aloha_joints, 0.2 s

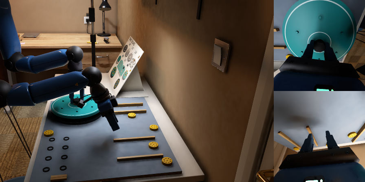R joints -8 8 95 -3 -81 8, 567 -160 851, 39 0 -92, 0 100 0, 43. L joints -25 3 107 0 -109 106, 412 63 859, 0 0 -100, -99 15 0, 36. Torso joints 708. Base. Camera 474 -1076 1388, 18 90 -39, 98 -18 4
[-0.434, 0.048, 1.860, -0.005, -1.909, 1.851, 0.39, -0.139, 0.141, 1.665, -0.055, -1.414, 0.138, 0.46, 0.708, 0.000, 0.000, 0.000]

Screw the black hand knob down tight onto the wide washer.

[-0.431, 0.050, 1.857, -0.003, -1.909, 1.402, 0.36, -0.139, 0.142, 1.664, -0.055, -1.413, 0.138, 0.46, 0.708, 0.000, 0.000, 0.000]
